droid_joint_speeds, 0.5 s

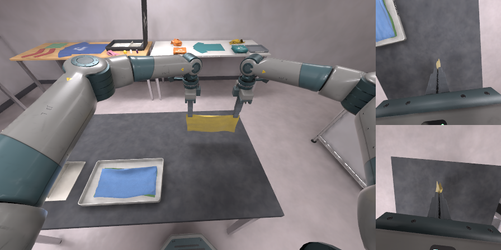R joints 93 42 -96 89 -88 86 -39, 669 -282 203, 0 0 -100, -100 7 0, 2. L joints 95 4 -101 68 -82 82 -31, 686 -45 204, 0 0 -100, 100 -7 0, 2. Torso joints 807. Base. Camera 138 -6 684, 70 -3 -72, -5 -100 0

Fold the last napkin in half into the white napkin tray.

[-0.01, -0.02, 0.00, -0.05, 0.00, 0.00, -0.04, 0.97, -0.02, -0.03, 0.00, -0.07, 0.00, 0.01, -0.04, 0.97, 0.000, -0.191, 0.084, -0.004]
